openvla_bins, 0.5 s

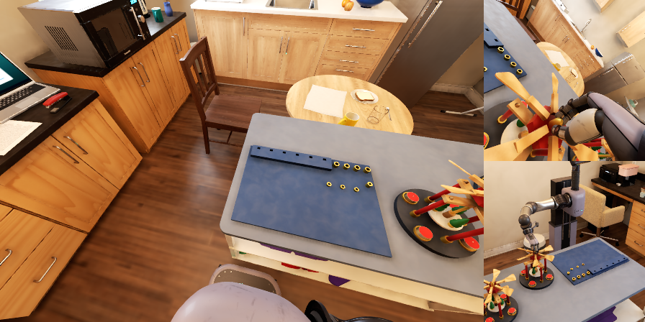R 656 79 426, -1 59 81, 22 -79 58, 9, tips 12 29 104, 20 51 106, 5 49 105, -8 37 47. Base. Camera 607, 0 -59 -81

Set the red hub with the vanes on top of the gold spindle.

127 128 127 128 131 132 0 128 128 129 128 128 128 128 128 128 128 128 128 128 128 128
